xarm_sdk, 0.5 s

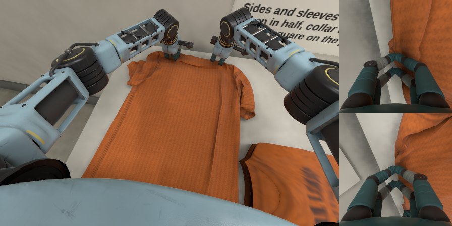R 698 -85 834, 40 1 -92, -89 26 -38, 0, tips 19 -4 132, 19 6 132, -19 5 132, -19 -4 133. L 712 112 817, 48 -7 -88, -87 12 -48, 0, tips 18 5 130, 19 -5 131, -19 -5 132, -19 5 131. Base. Head 12 60. Camera 120 14 1308, 48 10 -87, 20 -98 0
right.set_servo_cartesian([698.0, -85.5, 834.4, -157.2, 6.3, -103.8])
right.set_gripper_position(0)
right.move_thumb(18.6, -3.8, 132.1)
right.move_index(18.6, 5.7, 131.9)
right.move_middle(-18.6, 5.3, 132.4)
right.move_ring(-18.6, -4.3, 132.6)
left.set_servo_cartesian([711.5, 112.0, 817.3, -151.2, 0.0, -98.0])
left.set_gripper_position(0)
left.move_thumb(18.5, 4.8, 130.1)
left.move_index(18.6, -4.7, 131.3)
left.move_middle(-18.6, -4.7, 131.7)
left.move_ring(-18.6, 4.9, 131.4)
base.move(0.0, 0.0, 0.0)
head.move(11.6, 60.2)

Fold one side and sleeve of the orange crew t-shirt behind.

right.set_servo_cartesian([725.1, -87.2, 829.3, -150.9, 10.0, -107.0])
right.move_thumb(18.6, 19.6, 117.7)
right.move_index(18.6, -26.1, 109.3)
right.move_middle(-18.6, -28.1, 108.8)
right.move_ring(-18.6, 30.3, 107.9)
left.set_servo_cartesian([730.9, 114.1, 815.9, -151.1, 0.0, -98.0])
left.move_thumb(18.1, -13.9, 118.9)
left.move_index(18.6, 26.3, 109.4)
left.move_middle(-18.6, 27.3, 109.6)
left.move_ring(-18.6, -26.1, 109.7)
base.move(-0.1, 0.0, 0.0)
head.move(11.5, 60.2)
